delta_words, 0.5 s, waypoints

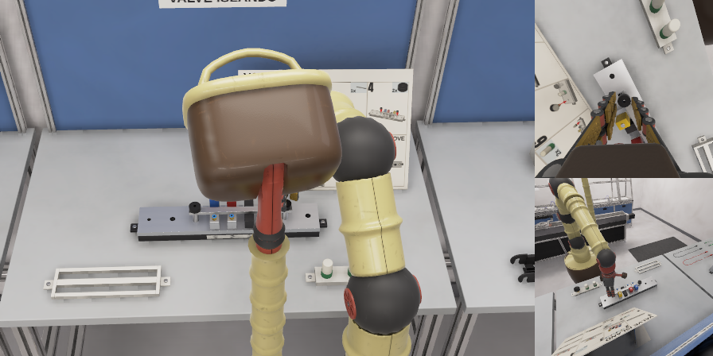R 57 1285 1193, 0 100 0, -39 0 -92, 31. Base. Camera 1386, 1 72 70, 100 -1 0

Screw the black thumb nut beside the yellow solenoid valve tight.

R up 19 ccw 56 B500500500
